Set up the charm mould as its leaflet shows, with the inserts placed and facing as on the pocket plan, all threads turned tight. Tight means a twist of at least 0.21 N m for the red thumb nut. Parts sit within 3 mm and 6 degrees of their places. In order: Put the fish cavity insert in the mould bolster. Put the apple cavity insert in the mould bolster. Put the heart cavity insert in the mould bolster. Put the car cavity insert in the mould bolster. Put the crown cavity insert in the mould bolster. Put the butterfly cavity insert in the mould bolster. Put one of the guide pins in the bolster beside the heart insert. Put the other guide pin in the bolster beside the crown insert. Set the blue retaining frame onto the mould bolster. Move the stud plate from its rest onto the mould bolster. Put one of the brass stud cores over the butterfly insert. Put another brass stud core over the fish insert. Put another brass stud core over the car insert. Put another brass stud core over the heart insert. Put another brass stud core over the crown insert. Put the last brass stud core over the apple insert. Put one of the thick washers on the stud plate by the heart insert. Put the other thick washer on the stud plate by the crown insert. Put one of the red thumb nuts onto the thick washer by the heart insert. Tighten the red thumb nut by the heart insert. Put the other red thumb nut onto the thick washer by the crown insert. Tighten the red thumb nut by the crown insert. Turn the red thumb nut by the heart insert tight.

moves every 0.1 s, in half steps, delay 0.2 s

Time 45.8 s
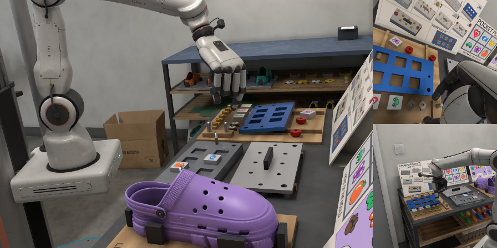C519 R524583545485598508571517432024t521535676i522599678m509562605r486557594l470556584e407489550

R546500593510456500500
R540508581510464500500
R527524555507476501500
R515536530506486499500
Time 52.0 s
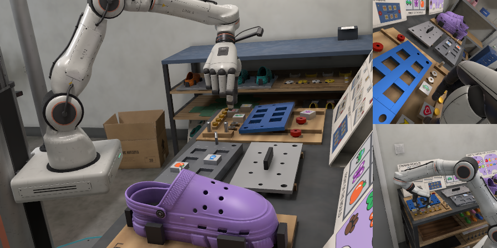C519 R529592570500600500471500404023t521535676i521599678m509562605r486557594l470556584e441502567

R498524499
R498514499
hold
hold
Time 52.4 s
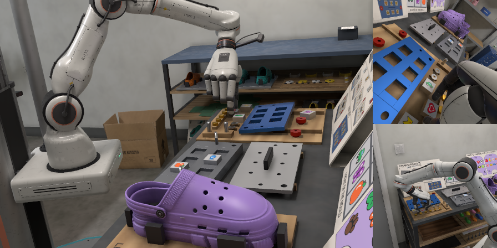C519 R529598570500600500471500404023t521535676i521599678m509562605r486557594l470556584e442503567

hold
Rt500504501i500494500
hold
Rt500504500i500494500
Ri500498500
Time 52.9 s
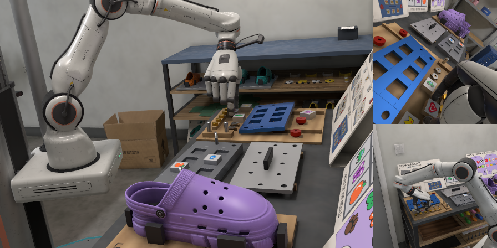C519 R530599570500600500471500404021t521537677i522596678m509562605r486557594l470556584e442503567

Rt501509498i501491498m500500499r500500499l500500499
Rt502520495i503481494m500500496r500500496l500501497
Rt503530491i504471490m500500495l501501496
Rt502530490i504471489m500500495r500500496l501501496
R498488499t503530490i504471490m500500495r500500496l501501497
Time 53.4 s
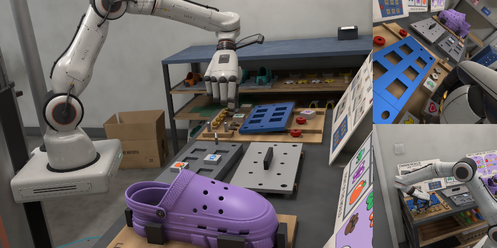C519 R530599570500600500471500404014t522541676i522592678m509562604r486557592l470556583e442503567

R498470499t503528491i505472491m500500496r500501496l501501497
R497446495t503527491i505473491m500500496r500501496l500501497
R496426486t502525492i504475491m500500496r500501496l500501497
R491430460500502500500t502523493i502477492m500500496r500501496l500501497
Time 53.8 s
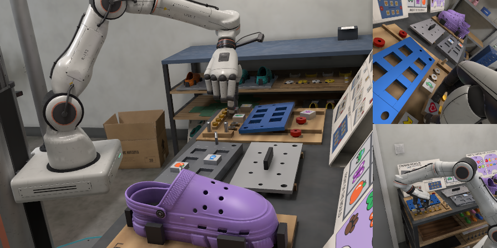C519 R530596570500600500471500404013t521542676i522591678m509562597r486557587l470557578e442502567

R485456426499504502500t502522494i502478493m500500496r500501496l500501497
R479482401499506502500t502521494m500501496r500501497l500501497
R478494393500506500500i503479494r499501497
R477498392500506500500t502520494i503480494m500502498r499502498
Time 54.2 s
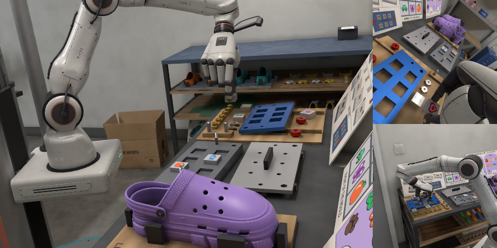C519 R528583562500600500470500405013t521542676i521591678m509562592r486559582l469559575e437499563

R477498392497506500500i503481494
R478498393497506500500t502518495r500502499
R478498393497506500500i503482495
R478500393497506500500
